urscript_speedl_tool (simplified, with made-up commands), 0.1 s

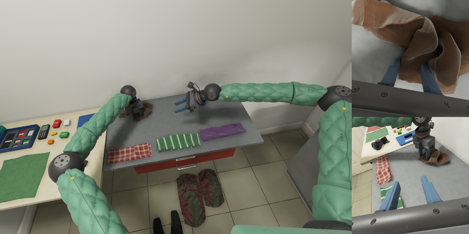R -46 699 677, -87 49 5, 6 0 100, 45. L -320 871 776, 0 100 1, 86 -1 50, 44. Base. Camera 1645, -6 75 65, 100 7 0

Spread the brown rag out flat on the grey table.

right: speedl(in_tool([0.000, 0.000, 0.000, 0.00, 0.00, 0.00]), a=5)
right: rq_move(151)
left: speedl(in_tool([0.003, -0.002, 0.012, 0.00, 0.00, 0.00]), a=5)
left: rq_move(154)
set_base([0.000, 0.000, 0.00])
